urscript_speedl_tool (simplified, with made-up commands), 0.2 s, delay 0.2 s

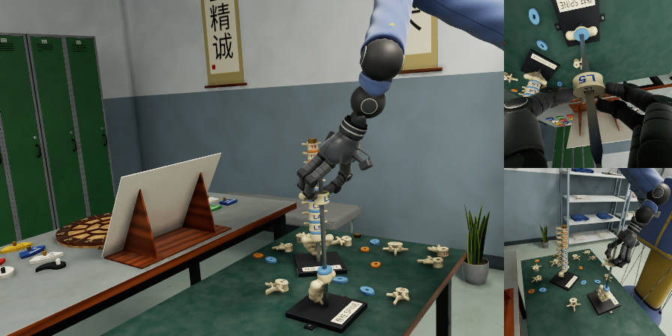R 143 280 1119, -43 85 31, -74 -14 -66, 40, tips 0 -33 159, 15 34 161, -15 24 158. Base. Camera 596, -1 18 98, 100 7 0

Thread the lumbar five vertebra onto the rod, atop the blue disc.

speedl(in_tool([0.097, -0.023, 0.157, 0.00, 0.00, 0.00]), a=5)
rq_move(213)
set_thumb([0.000, 0.000, 0.000])
set_index([0.000, 0.000, 0.000])
set_middle([0.000, 0.000, 0.000])
set_base([0.000, 0.000, 0.00])
